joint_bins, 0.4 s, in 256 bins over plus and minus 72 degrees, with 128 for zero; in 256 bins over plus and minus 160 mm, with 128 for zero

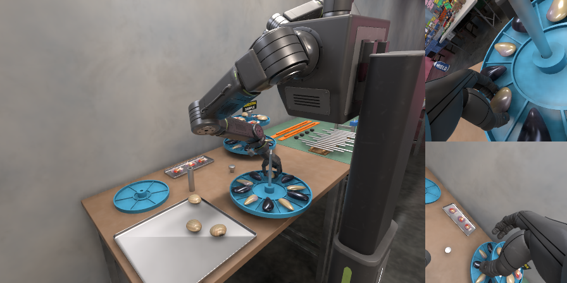R joints 142 47 -123 137 -99 62 -98, 414 -121 469, 0 0 -100, 98 17 0, 49, tips 13 9 104, 20 70 105, 5 70 105, -8 34 55, -18 33 50. L joints 57 8 -109 86 86 -49 -74, 285 -88 62, 15 -3 -99, 83 55 11, 25, tips 13 -20 104, 20 -58 105, 5 -57 105, -8 -35 52, -18 -34 47. Torso joints 910. Base. Camera -238 675 566, 71 -61 -35, -66 -75 -5

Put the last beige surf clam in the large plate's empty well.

128 128 128 128 128 128 128 156 128 128 128 128 128 128 128 128 128 128 128 128 128 128 128 128 128 128 128 127 129 127 79 128 131 129 128 126 128 128 126 128 128 128 128 128 128 128 128 128 128 128
